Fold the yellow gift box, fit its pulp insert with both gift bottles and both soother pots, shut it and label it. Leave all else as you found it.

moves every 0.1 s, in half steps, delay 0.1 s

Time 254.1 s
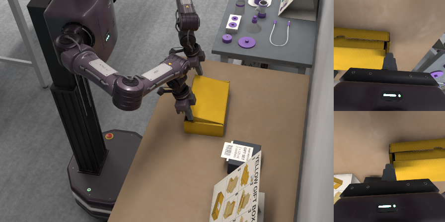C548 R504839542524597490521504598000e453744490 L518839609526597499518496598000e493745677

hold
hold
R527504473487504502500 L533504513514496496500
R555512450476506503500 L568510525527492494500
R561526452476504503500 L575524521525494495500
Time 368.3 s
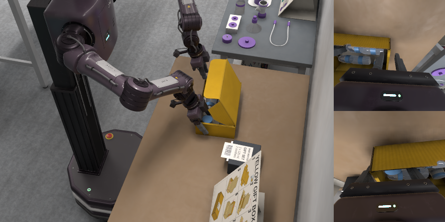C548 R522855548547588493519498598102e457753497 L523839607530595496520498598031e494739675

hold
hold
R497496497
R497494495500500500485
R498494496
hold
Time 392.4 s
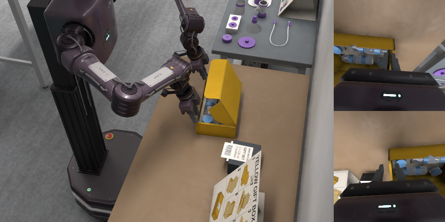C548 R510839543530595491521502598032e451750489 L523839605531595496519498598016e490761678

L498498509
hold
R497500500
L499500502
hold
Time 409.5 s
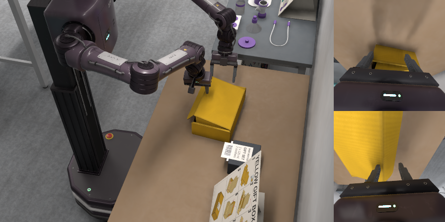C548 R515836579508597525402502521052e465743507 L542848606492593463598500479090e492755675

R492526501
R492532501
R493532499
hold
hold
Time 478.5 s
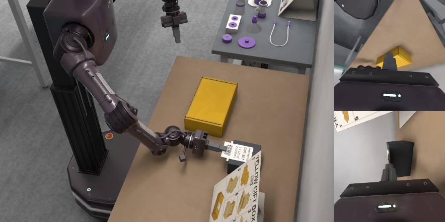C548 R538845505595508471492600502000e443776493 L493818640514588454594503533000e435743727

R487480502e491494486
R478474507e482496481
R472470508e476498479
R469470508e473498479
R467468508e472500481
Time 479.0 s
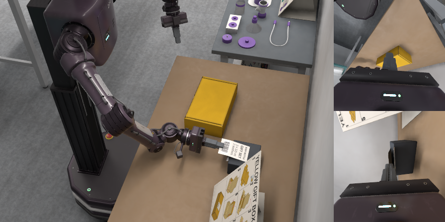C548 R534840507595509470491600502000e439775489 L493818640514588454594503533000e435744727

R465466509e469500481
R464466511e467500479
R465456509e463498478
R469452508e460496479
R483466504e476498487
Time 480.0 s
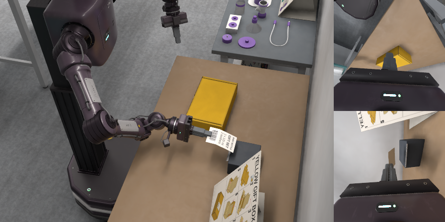C548 R523826510595509471491600502000e426774481 L494818640514588454594503533000e435744727

R497452500e478488486
R496444499
R497446500
R498466499
R498488499
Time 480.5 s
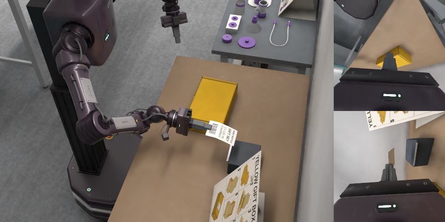C548 R523815510595509471491600502000e422770477 L493818640514588454594503533000e435743727

hold
hold
B496499496
B487497483
R494498500 B478495470
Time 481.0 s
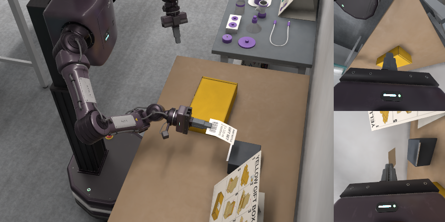C548 R522814509595509470491600502000e420769477 L493818640513588454594503533000e435743727

B476494467
B483495478
hold
R511504502500500500500
hold
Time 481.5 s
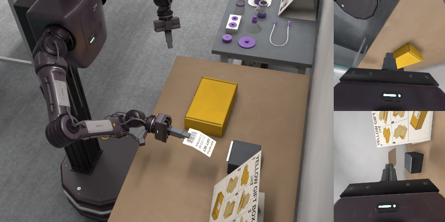C548 R502813498592508462492600503000e400769475 L484817630510588453597502525000e437743722

hold
hold
hold
hold
hold
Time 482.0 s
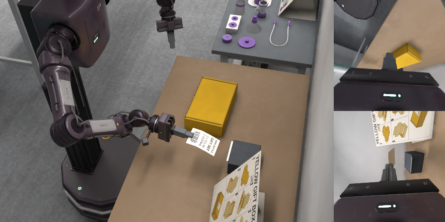C548 R504814499592508462492600503000e401769475 L486817631510588453597503525000e436744723

hold
hold
R504504541500500503500
R511508581502498504500
R516512597503498505500e533564545
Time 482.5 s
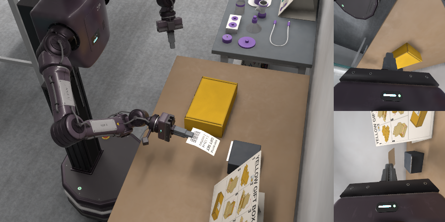C548 R505814502592509462491600503000e403771476 L487818631510588453597503525000e437743723

R519512597502498507500e516578554
R516512597502498507500e511582563
R515510593503498505500e509578572
R515510593503498505500e505576582
R515510593503498505500e502572589
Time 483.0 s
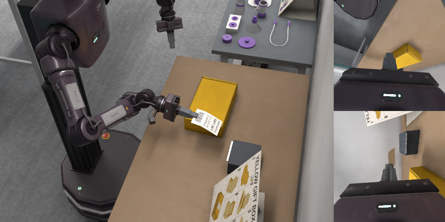C548 R511818529592516465485599505000e408791492 L487818631510588453597503525000e436744723

R516512594503498505500e498568599
R516512594502498504500e494560607
R515510593502498504500e493552611
R515510593503498505500e500536606
R516510591503498505500e507522604
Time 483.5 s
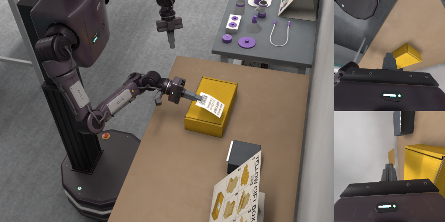C548 R516821555592521466480598507000e407809519 L487818631510588453597503525000e437743723

R516510585503498505500e509512596
R508506552e507504559
R500500516
hold
hold
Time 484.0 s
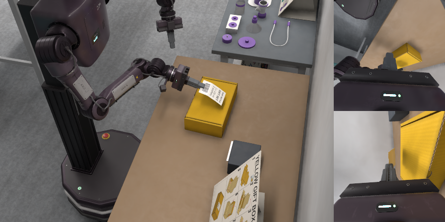C548 R519824572591526467476597509000e408812538 L487818631510588453597503525000e437743722

hold
hold
R496520499499500502500
R493538499
R494538498
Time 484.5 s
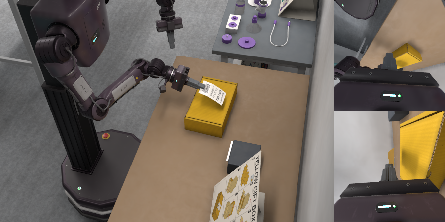C548 R519825572591526468475597508000e408812538 L487818631510588453597503525000e437743723

R496532499
R494528498
R493526502
R492526501
R492524501
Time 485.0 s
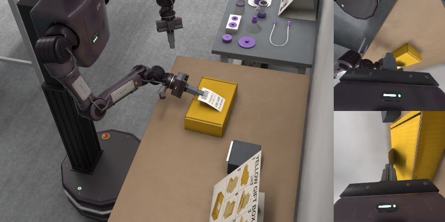C548 R518835572591526467475597508000e406813539 L487818631510588453597503525000e437743723

R492526501
R492524501500500500512
R494514500
hold
hold
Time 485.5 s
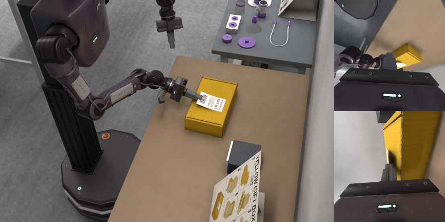C548 R517841572591526467475597508000e405813540 L487818631510588453597503525000e437743723

hold
hold
hold
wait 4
R497500497
R495500496
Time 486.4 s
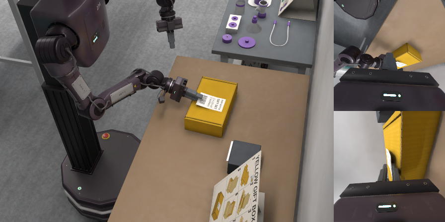C548 R517841573591526468475597508012e405813540 L487818631510588453597503525000e437743722

R497500495
hold
hold
hold
R473492506
R451484513500502503497
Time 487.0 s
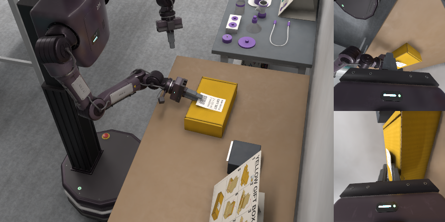C548 R517841572591526468475597508012e404813540 L487818631510588453597503525000e437743722

R456472514507500517500
R474468509512500529500
R489478504510500522500e520496496
R497492503503500508500e543490479
Re550484470
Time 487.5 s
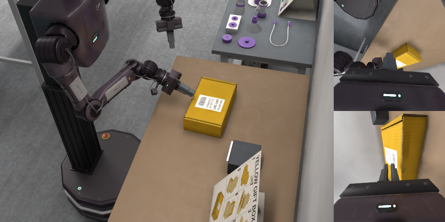C548 R508836575586542470461591514008e402814539 L487818631510588453597503525000e437743722

Re550480470
Re551476473
R505494494505502512493e548476478
R523480489515502540500e545478491
R543480484518500553500e533486508
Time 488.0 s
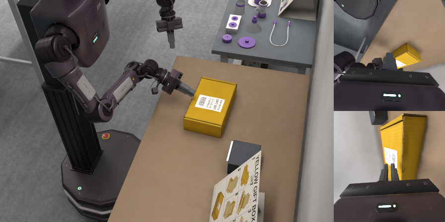C548 R509836575584545470457589515008e415808531 L487817631510588453597503525000e437743723

R557498481514498542500e510498525
R565518474510500528500
R565526472508500521500
R563526473508500518500
R565528474508500518500
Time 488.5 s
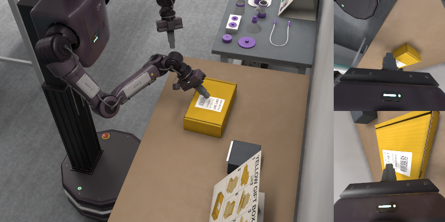C548 R525837569562575477429566525000e420807538 L487818631510588453597503525000e437743723

R551528481507498514500
R524528491e514492515
R503522497e501500498
R497508497501500498500
R497500497
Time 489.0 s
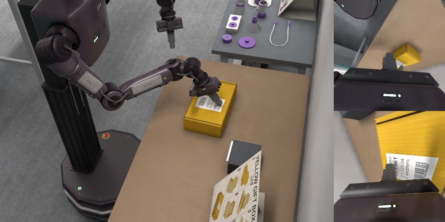C548 R536844565554582480423557527000e424804545 L487818631510588453597503525000e437743723

R497488497
R482480503
R450484515
R440502520
R464516511
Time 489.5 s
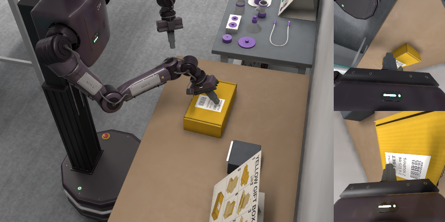C548 R532841567554582481423557528000e422806542 L487818631510588453597503525000e437743723

R489520504
hold
R498498499
R498486499
R483480504
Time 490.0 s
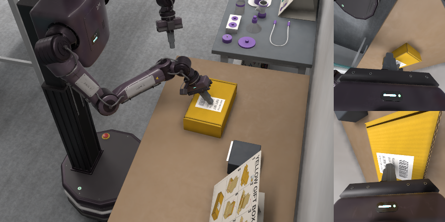C548 R527844568554582480423557528000e419807541 L487818631510588453597503525000e437743722

R450484515
R439500518
R464516511
R489520504
R498512499
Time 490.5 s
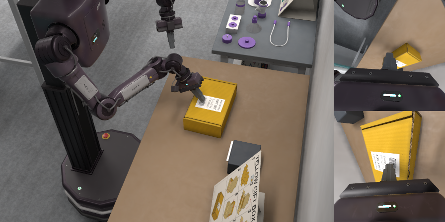C548 R518843571554582481423557528000e417808536 L486817631510588453597503525000e437743723

R498498499
R498486499
R494464500
R479440506
R467426511
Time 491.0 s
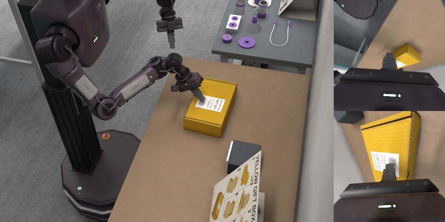C548 R518841572554582480423557528000e418808535 L487818631510588453597503525000e437743723

R464424511
R469440508
R483470504
hold
hold
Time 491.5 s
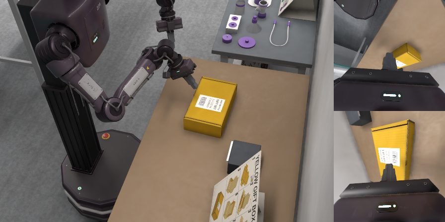C548 R511825574554582480423557528000e427800524 L487818631510588453597503525000e437743723

hold
R484482494500500500520 L497498497500500500520
R471468491500500500540e518476470 L497498497500500500540
R467464489e522470466
R464466490500500500540 L497498500500500500540
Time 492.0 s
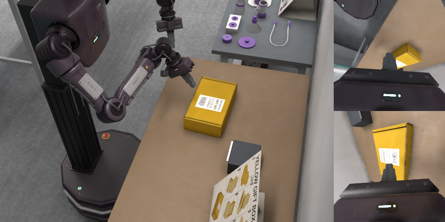C548 R508822574554582480423557528000e429797520 L487818631510588453597503525000e437743723

R465466491500500500540 L497498500500500500540
R468466491500500500540 L498498499501500498540
R480480493500500500526 L498498499501500498526
hold
hold
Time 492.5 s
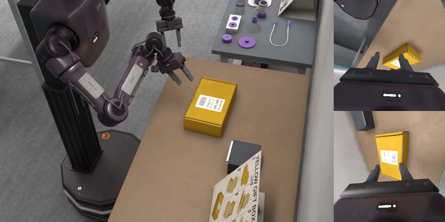C548 R500813571554582481423558527060e432790512 L487817631510588453597502525060e437743723

R497498500
hold
hold
L495498496
hold
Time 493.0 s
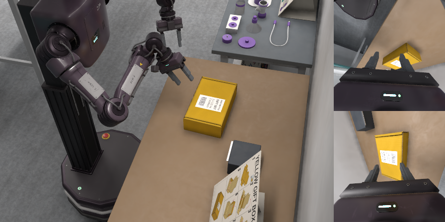C548 R500814571554582480423557527060e432790512 L487817631510588453597502525059e437743723

hold
hold
hold
L497498497
hold
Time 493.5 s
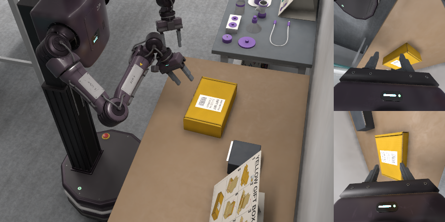C548 R500814571554582480423557527060e432790512 L487817631510588453597502525059e437743722

hold
hold
hold
hold
hold
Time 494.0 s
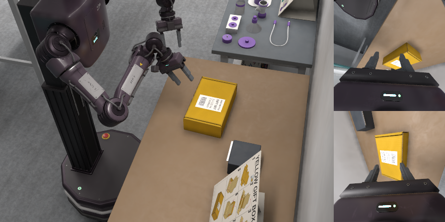C548 R500814571554582480423557527060e432790512 L487817631510588453597502525059e437743722

done
